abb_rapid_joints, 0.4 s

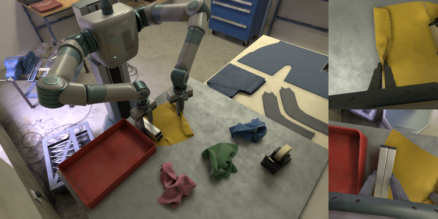R joints 103 41 -115 114 -88 71 -109, 550 -204 18, 0 1 -100, -1 100 1, 41. L joints 110 5 -128 91 -66 56 50, 603 -10 13, 0 0 -100, -36 -93 0, 8. Torso joints 659. Base. Camera 1134 -585 887, -51 45 -73, 70 71 -5
T_ROB_R: MoveAbsJ [102.6,40.6,-114.6,114.0,-87.9,70.8,-109.5], vmax, fine, tool0;
T_ROB_R: g_MoveTo 40.9;
T_ROB_L: MoveAbsJ [110.1,5.1,-128.2,90.9,-66.4,55.9,50.2], vmax, fine, tool0;
T_ROB_L: g_MoveTo 7.9;
Set_torso [658.9];
Set_base [0.0,0.0,0.0];

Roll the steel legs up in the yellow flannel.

T_ROB_R: MoveAbsJ [102.6,40.6,-114.5,113.9,-87.9,70.9,-109.5], vmax, fine, tool0;
T_ROB_R: g_MoveTo 1.2;
T_ROB_L: MoveAbsJ [110.0,5.1,-128.3,90.9,-66.5,55.8,50.2], vmax, fine, tool0;
T_ROB_L: g_MoveTo 0.9;
Set_base [0.2,0.0,0.0];
